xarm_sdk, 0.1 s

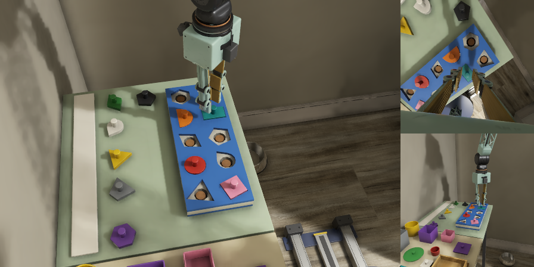R 479 -578 868, 0 0 -100, -72 -69 0, 34. Camera 639 133 1644, -11 -61 -79, -98 19 0
arm.set_servo_cartesian([479.2, -577.9, 868.1, -180.0, -0.2, -46.3])
arm.set_gripper_position(165)

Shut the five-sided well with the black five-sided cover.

arm.set_servo_cartesian([518.6, -604.1, 883.4, -180.0, 0.0, -46.3])
